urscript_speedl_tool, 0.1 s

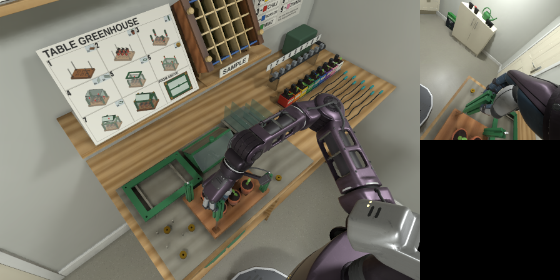R 33 664 281, 3 100 -2, -81 1 -59, 17, tips 12 23 105, 20 52 106, 5 53 105, -9 36 47, -18 35 43. Base. Camera 926, 1 80 60, 100 -2 0

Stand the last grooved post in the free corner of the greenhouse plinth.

speedl(in_tool([-0.003, 0.001, 0.155, 0.00, 0.00, 0.00]), a=5)
rq_move(248)
set_thumb([0.000, 0.000, 0.000])
set_index([0.000, 0.000, 0.000])
set_middle([0.000, 0.000, 0.000])
set_ring([0.000, 0.000, 0.000])
set_little([0.000, 0.000, 0.000])
set_base([0.000, 0.000, 0.00])
